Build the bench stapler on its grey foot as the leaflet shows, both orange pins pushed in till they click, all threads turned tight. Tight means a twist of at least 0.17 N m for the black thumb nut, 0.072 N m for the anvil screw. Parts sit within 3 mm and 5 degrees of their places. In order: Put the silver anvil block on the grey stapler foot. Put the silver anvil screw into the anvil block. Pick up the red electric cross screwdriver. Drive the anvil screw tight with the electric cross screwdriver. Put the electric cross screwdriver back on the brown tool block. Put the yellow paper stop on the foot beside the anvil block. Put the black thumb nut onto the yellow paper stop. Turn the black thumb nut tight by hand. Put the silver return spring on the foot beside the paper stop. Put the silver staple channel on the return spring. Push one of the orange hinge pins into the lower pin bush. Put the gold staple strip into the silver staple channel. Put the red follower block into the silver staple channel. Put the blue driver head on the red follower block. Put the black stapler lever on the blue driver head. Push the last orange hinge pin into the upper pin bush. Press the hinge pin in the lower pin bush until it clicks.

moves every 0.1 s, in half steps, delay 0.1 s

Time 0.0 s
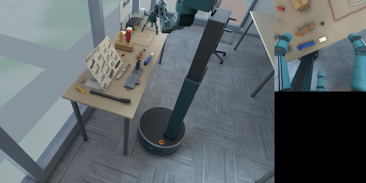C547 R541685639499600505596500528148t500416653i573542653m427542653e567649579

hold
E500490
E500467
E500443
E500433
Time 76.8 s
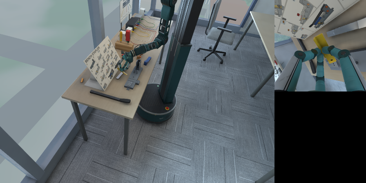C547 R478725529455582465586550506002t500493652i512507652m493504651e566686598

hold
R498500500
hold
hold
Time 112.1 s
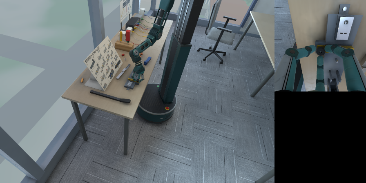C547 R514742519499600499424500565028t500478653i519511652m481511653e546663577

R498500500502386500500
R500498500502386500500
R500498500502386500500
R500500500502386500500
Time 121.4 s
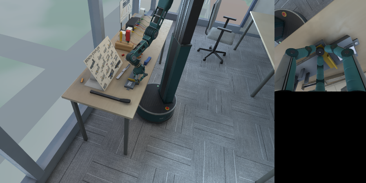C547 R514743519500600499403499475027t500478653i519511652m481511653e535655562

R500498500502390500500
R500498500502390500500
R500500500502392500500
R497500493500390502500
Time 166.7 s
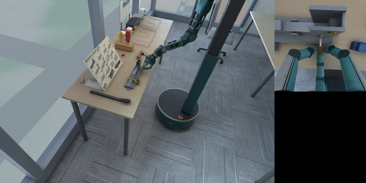C547 R530741559461591511567520571009t500484652i513508652m494503648e622666585

R490500502i493494496
R483500506i493493496m501500500
R479498507t500507497i491493495m502499499
R473496508t500508496i490492494m503498498
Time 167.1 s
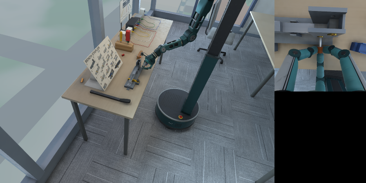C547 R529741560462592511568520571009t500484652i513507652m494504648e621666584

R467496509i490492494m504498498
R467500509i490492494
R467498509t500509496i490492494
R463498510t500511495i486492492m506497496
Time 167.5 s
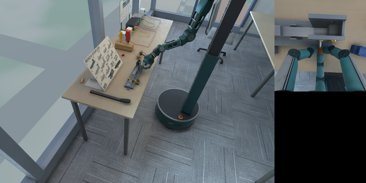C547 R527741560462592510568520571008t500485651i512507651m494503648e619666584

R463498510t500512495i484491491m508496495
Rm507496496
R486498504
hold
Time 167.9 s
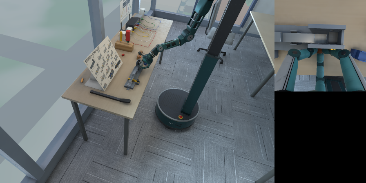C547 R524741561462592511568520571007t500484652i512507651m495503647e616665584

Rt500512495i486492492m505497497
R492500502
R498500501t500511495i487492493m504498497
R500500500t500510495i487493493
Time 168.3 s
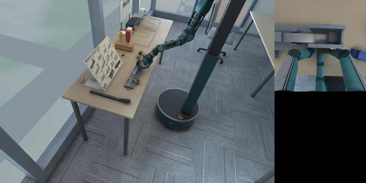C547 R524741561461591511568520571007t500484652i512507652m495503648e616665584

Ri488493493m503498498
R498500501t500509496i488493494m502499499
hold
hold
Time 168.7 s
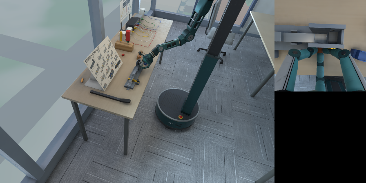C547 R524740561461591511567520571007t500484652i513507652m495503648e617665584

R490500502
R481500506
R481500506t500508496i489494494m502499499
hold
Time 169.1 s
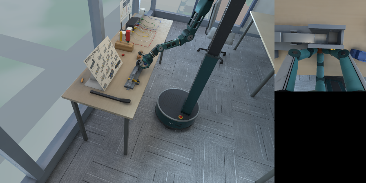C547 R524741561462592511568520571007t500484652i512507652m495503648e616665584

Rm502499499
hold
Rt500510496i489493493m503498498
R491500500i488493493m504498498
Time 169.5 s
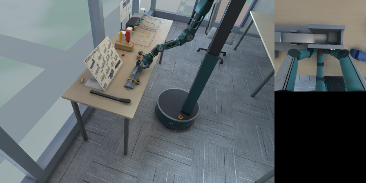C547 R524741561461592511568520571007t500484652i512507652m495503648e616665583

R497500499
R500500500
hold
Ri489493494m502499499
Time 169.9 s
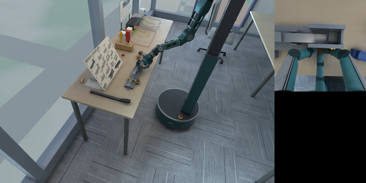C547 R524741561461591511568520571007t500484652i512507652m495503648e617665584

R498500501
Rt500509496i489494494m501499499
R493500503t500508496i490494494
R488500503
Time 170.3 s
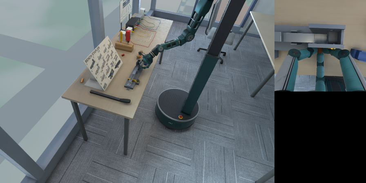C547 R524740561461591511567520571008t500484652i512507652m495503648e617665584

R485500505i490494495m501500500
R480500505t500509496i490494494m502499499
R478500505t500510495i488493493m503499498
Rt500510496m504498498
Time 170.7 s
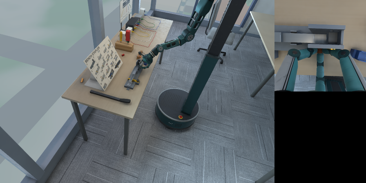C547 R524741561461592511568520571008t500484652i512507652m495503648e616665583

hold
Rt500511495i487493493m504497497
R482500504
R489500501i488493493
R497500499m504498498
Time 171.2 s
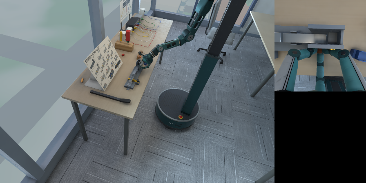C547 R524741561461591511568520571007t500484652i512507652m495503647e616665583

R500500500
R502500499
R502500499
R502500499
Rt500508497i490494495m501500500
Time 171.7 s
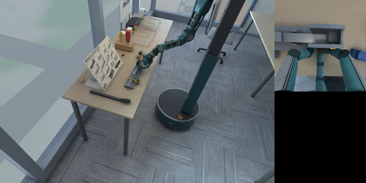C547 R524740561461591511567520571007t500484652i512507652m495503648e617665584

hold
hold
Ri490494495
R504502498t500507497i491495495m500500499
Rm500501500
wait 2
Rt500503499i495497498
Rt500501500i499500500
Rt500499500i501500500m499500500
Rt500498500i501501500m498501500
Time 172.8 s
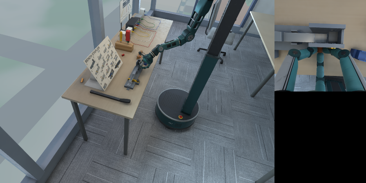C547 R524740561461591511567520571009t500483653i513508653m495503648e617665584

Rt500498499i502501499m497502500
Rt500497499i502501499m497502500
R498500501i502501499
Rt500499500i502501500m497502501
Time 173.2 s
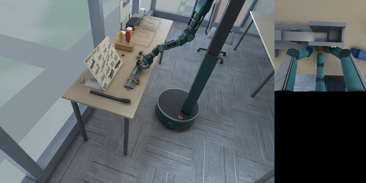C547 R524741561461591511567520571014t500480652i515509652m492504648e617665584

Rm494503503
Rm493504503
hold
Ri501501500
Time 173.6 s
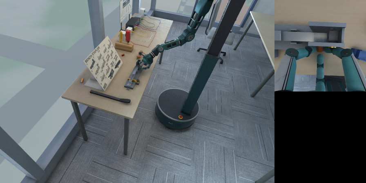C547 R524741561461591511567520571020t500479652i517510652m487507650e617665584

Ri502501501
hold
hold
R498498501
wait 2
R504484498i502501500
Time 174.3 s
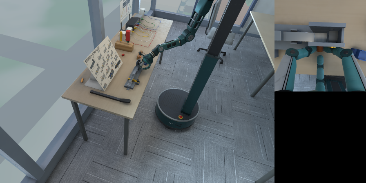C547 R524741561461591511568520571023t500479652i517510652m484509651e617665584

R512468497500498500500t500497501i505503501m496502501
R526450499502494499500t500496500i506503500m495503501
R536438508504486500500i503502500m495503501
R545438526511468504500
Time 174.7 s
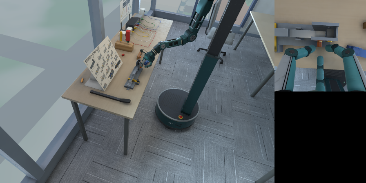C547 R528732561460591511565520573030t500476653i522512653m481511652e622666585

R549448544516452506500
R545458554519446507500i499500500
R538464560519446509500
R531468567523446512500
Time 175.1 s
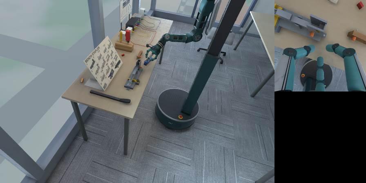C547 R538721571453588506535512593033t500475652i522513653m479512652e636667588

R525470574524448513500
R525474579525448511500
R523480575529452506500
R517484561530462504500
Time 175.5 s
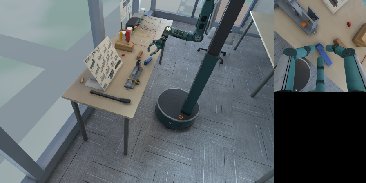C547 R544714587443582501495496600033t500475652i522512653m479512652e640667587

R508486542526474499500
R504492523514488498500
hold
R500500500502500499500
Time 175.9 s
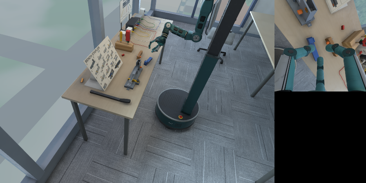C547 R546712594442582504480481596033t500475652i522512653m479512652e637667587

hold
hold
B500500503
B500500509
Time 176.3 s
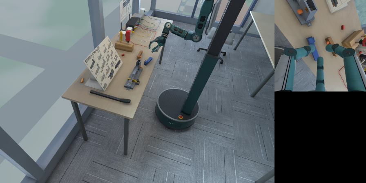C547 R546712594443582504479481596033t500475652i522512653m479512652e637667587

B501500516
B501500522
B501500528
B502500534
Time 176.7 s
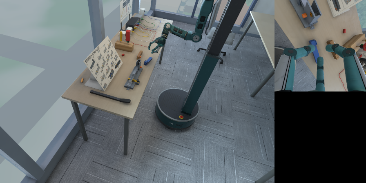C547 R545712589443582501474481595033t500475652i522512653m479512652e637667586

B502500540
B502500545
R499500498 B502500550
B502500555
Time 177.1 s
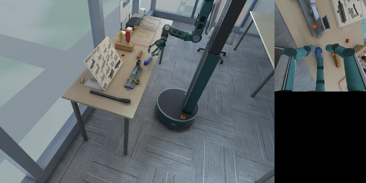C547 R544712576443582494463481591033t500475652i522512653m479512652e635667585

B502500560
B503500564
B503500568
B503500572
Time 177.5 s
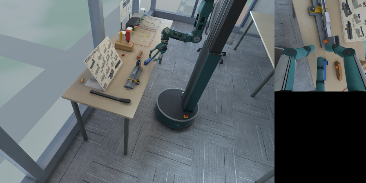C547 R545712556445582483446481582033t500475652i522512653m479512652e634667582

B503500574
B504500577
R500500498500498500500 B504500580
B503500582
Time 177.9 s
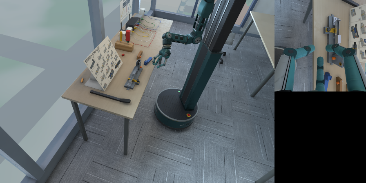C547 R552712532450582471429481568033t500475652i522512653m479512652e632667579

R500500500 B503500583
B504500584
B504500584
B504500584
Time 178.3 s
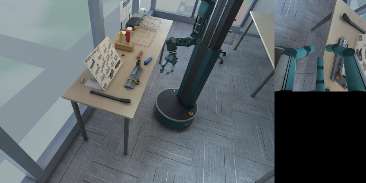C547 R566712509460582459414481547033t500475652i522512653m479512652e631667574

B504500584
B504500584
B503500582
B503500579
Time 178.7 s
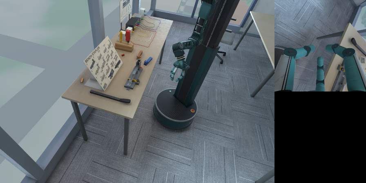C547 R585712490471582450405481523033t500475652i522512653m479512652e632667570

B503500577
B504500574
B504500571
B503500567
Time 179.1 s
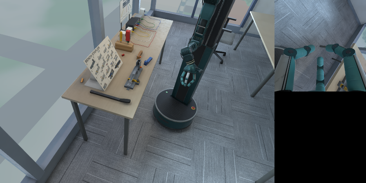C547 R606712478484582445402481501033t500475652i522512653m479512652e633667566

B502500563
B503500558
B503500554
B502500549
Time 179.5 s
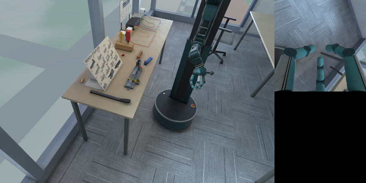C547 R625712472494582443403481482033t500475652i522512653m479512652e635667563

B502500543
R498500501 B502500537
B501500531
B501500525
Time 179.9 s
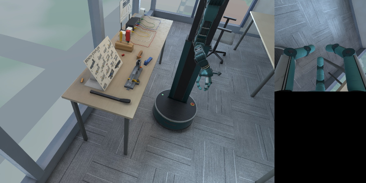C547 R638712470502582443407481470033t500475652i522512653m479512652e637667562

R500500500500502500500 B501500519
B501500513
R498500501 B500500507
B502500502
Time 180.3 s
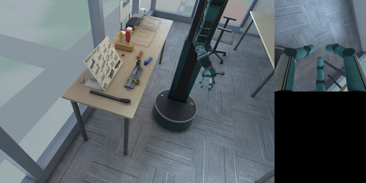C547 R644712469504582443408481466033t500475652i522512653m479512652e638667561

B508500500
B516500500
B525500500
B533500501
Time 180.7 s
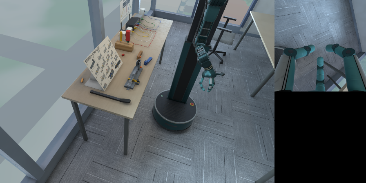C547 R642711466504582442408481466033t500475652i522512653m479512652e637667558

B541500502
B547500502
B553500502
B558500501
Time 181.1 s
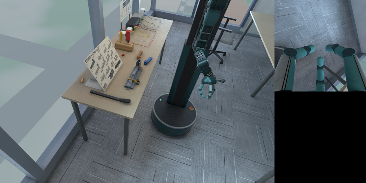C547 R636712447504582443408481466033t500475652i522512653m479512652e632667541

B563500501
B566500501
B568500501
B569500501
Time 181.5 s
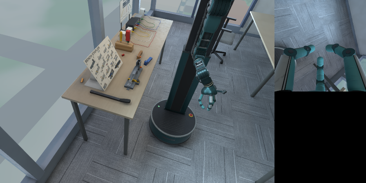C547 R628712420504582443408481466033t500475652i522512653m479512652e624667515

B569500501
B568500500
B566500500
B563500500
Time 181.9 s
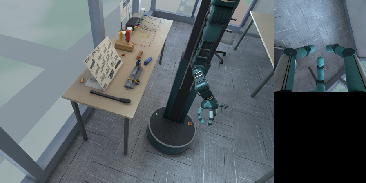C547 R620712391504582443408481466033t500475652i522512653m479512652e615667486

B559500501
B554500501
B549500501
B542500500
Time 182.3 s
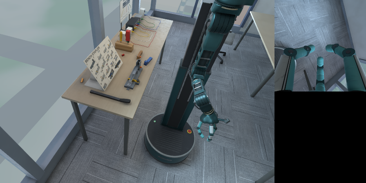C547 R612712366505582443408481465033t500475652i522512653m479512652e607667461

B533500500
B526500500
B518500500
B510500500
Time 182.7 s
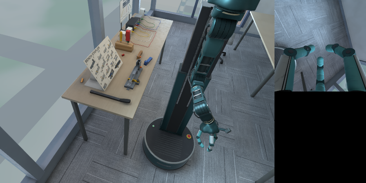C547 R609712353505582443408481465033t500475652i522512653m479512652e603667446

B504500498
B506500495
B514500491
B522500488
